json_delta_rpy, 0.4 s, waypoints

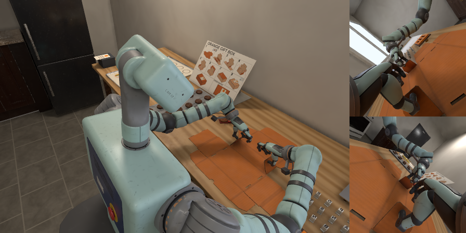R 566 -62 55, 3 31 -95, 8 95 31, 30, tips 13 10 91, 13 69 91, 5 37 63. L 566 55 56, 3 -32 -95, -7 94 -32, 30, tips 12 -10 91, 13 -69 91, 5 -37 63. Base. Camera -104 -369 757, 45 66 -61, 82 -57 0

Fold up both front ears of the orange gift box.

{"right": {"position": {"x": -54.7, "y": -48.0, "z": 25.1}, "rotation": {"roll": 3.7, "pitch": -0.2, "yaw": 0.1}, "grip": 0.39, "thumb": {"thumb_x": 0.1, "thumb_y": -1.0, "thumb_z": -0.8}, "index": {"index_x": -0.2, "index_y": -0.1, "index_z": 0.6}, "middle": {"middle_x": 0.0, "middle_y": 0.0, "middle_z": -0.1}}, "left": {"position": {"x": -54.7, "y": 47.1, "z": 24.3}, "rotation": {"roll": -3.4, "pitch": -0.1, "yaw": -0.1}, "thumb": {"thumb_x": -0.1, "thumb_y": 0.5, "thumb_z": -0.6}, "index": {"index_x": -0.1, "index_y": 0.3, "index_z": 0.7}, "middle": {"middle_x": 0.0, "middle_y": 0.0, "middle_z": -0.1}}, "base": {"forward": 0.8, "left": -0.5, "turn_left": 0.0}}
